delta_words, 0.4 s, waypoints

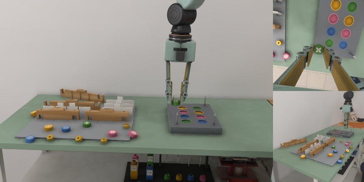R 165 393 1197, -3 100 0, 100 3 -6, 34. Base. Camera 530, 0 29 96, 100 0 0

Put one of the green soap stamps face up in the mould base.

R right 48 down 33 away 8 tipright 1 close 11 B500500500
